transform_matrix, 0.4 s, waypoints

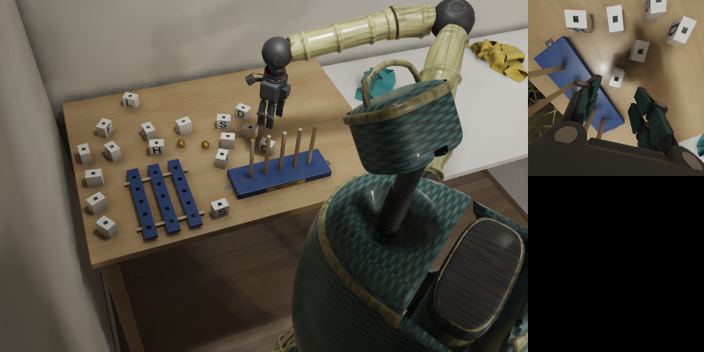R 572 -356 161, 1 1 -100, 18 -98 -1, 56. Base. Camera -58 623 1178, 36 -56 -75, -80 -60 6
matrix: 0.983 0.182 0.006 0.572 0.182 -0.983 0.012 -0.356 0.008 -0.011 -1.000 0.161; gripper: 0.056
base: 0.000 0.000 0.000

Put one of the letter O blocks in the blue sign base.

matrix: 0.981 0.195 0.005 0.574 0.195 -0.981 0.006 -0.356 0.006 -0.005 -1.000 0.072
